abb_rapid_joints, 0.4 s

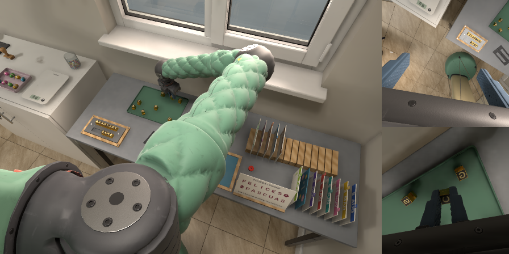R joints 73 28 -112 79 72 -58 97, 822 -143 817, 8 -6 -99, -58 -82 1, 15. L joints 114 69 -100 112 102 -98 43, 678 425 1415, 0 0 -100, 0 -100 0, 110. Torso joints 914. Base. Camera 46 -337 1783, 51 7 -85, 7 -100 -4
T_ROB_R: MoveAbsJ [72.7,27.9,-112.4,78.8,71.6,-58.1,96.5], vmax, fine, tool0;
T_ROB_R: g_MoveTo 15.1;
T_ROB_L: MoveAbsJ [114.4,69.1,-100.3,112.4,102.4,-98.0,43.5], vmax, fine, tool0;
T_ROB_L: g_MoveTo 110.0;
Set_torso [914.3];
Set_base [0.0,0.0,0.0];

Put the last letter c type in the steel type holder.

T_ROB_R: MoveAbsJ [77.0,28.8,-114.5,89.9,70.0,-59.6,90.4], vmax, fine, tool0;
T_ROB_R: g_MoveTo 0.1;
T_ROB_L: MoveAbsJ [114.4,69.1,-100.3,112.3,102.4,-98.0,43.3], vmax, fine, tool0;
